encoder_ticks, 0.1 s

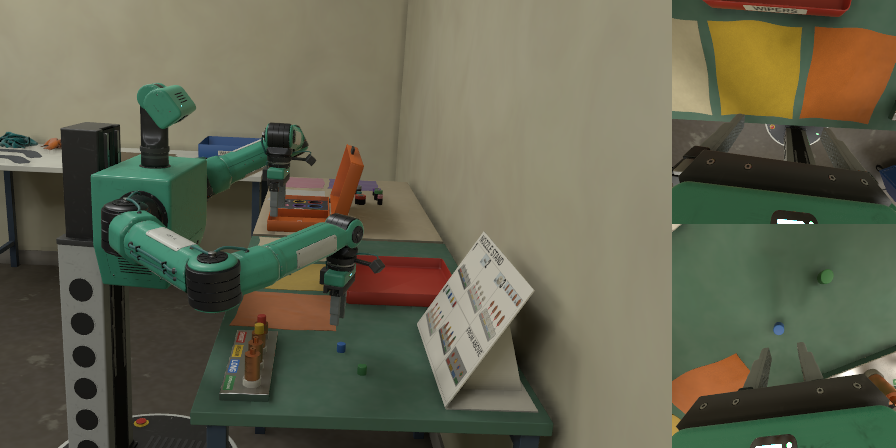R joints 88 47 -83 105 -90 96 -112, 572 -233 90, -1 -1 -100, -18 -98 1, 38. L joints 112 50 -78 135 -60 100 -91, 351 182 239, 0 0 -100, 0 -100 0, 110. Torso joints 513. Base. Camera 684 -1715 713, -8 96 -26, 99 10 5
3051,2587,1100,3239,1030,3141,770,38,3321,2617,1156,3579,1368,3180,1008,110,513,0,0,2048

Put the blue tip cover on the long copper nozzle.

3032,2572,1091,3217,1007,3120,761,38,3321,2617,1156,3579,1368,3180,1008,110,513,0,0,2048
